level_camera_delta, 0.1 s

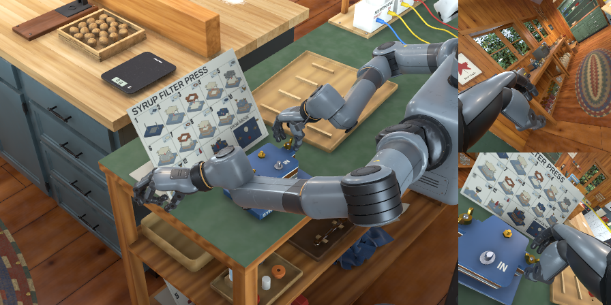R 137 1162 1405, -2 100 1, -66 -2 75, 42, tips 17 17 123, 26 76 125, 6 76 125, -13 40 67. L -194 1028 1038, -44 90 1, 90 44 -9, 46, tips 17 -15 124, 26 -78 125, 6 -78 125, -13 -40 67. Base. Camera 1294, -2 65 76, 100 3 0

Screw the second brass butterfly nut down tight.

R489493502500500500501t500500500i500501500m500500500r500500500 L500500500i500500500m500500501r500500500 B500500500
